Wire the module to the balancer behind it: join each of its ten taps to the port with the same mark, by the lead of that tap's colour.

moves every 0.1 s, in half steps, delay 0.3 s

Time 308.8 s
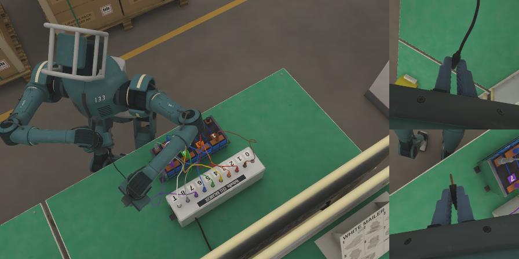C563 R401837401515596522592478532010e318793398 L432822335469595500578526444011e485785398

R515478515485470485500 L526500474514454495500
R509492509493484491500 L515502485508476497500
L504502494502492500500
hold
hold
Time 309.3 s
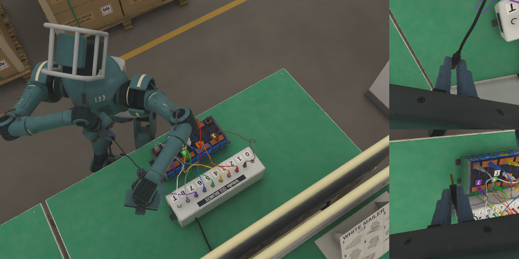C563 R406826405527596509569474568010e318791398 L441819328475597502597525499011e479782395

hold
hold
B499501501
B498504504
B495509507
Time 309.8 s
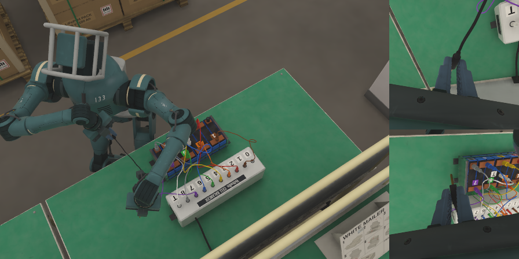C563 R406826406528596509568474568010e318792398 L441819327474597502597526501011e479782395

B492514511
B488519515
B486522519
B483526522
B482529525
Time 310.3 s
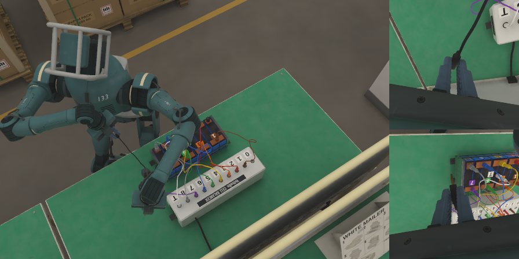C563 R413826408528596510566473570010e327792399 L450819331474597501597526503011e488782401

B480532527
B478534529
B477535530
B477536531
B477536531
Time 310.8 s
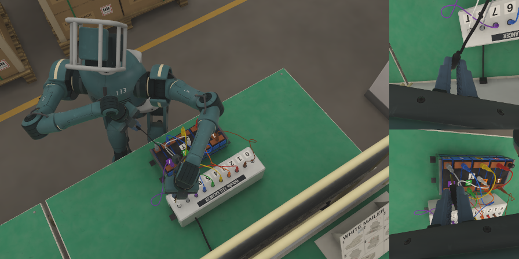C563 R436826418527596512560473576010e352792401 L480819344474597499596526512011e512782419

B477535530
B478534529
B480532527
L498500500 B481530526
B483527523
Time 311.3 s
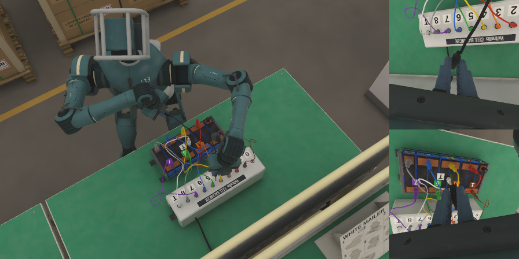C563 R463826434525596515550474582010e381792407 L515819366474597496594526523011e539782444

B485524520
B488520516
B491515513
B494510509
B496506505
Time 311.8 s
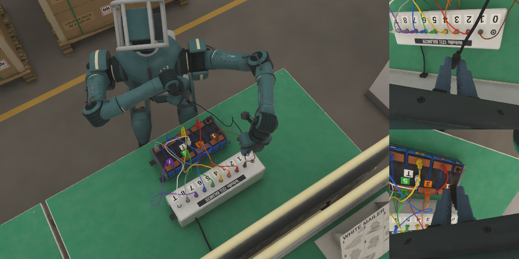C563 R483826448523596517543474586010e402792414 L540819385475597494591526531011e556782463

hold
hold
hold
hold
hold
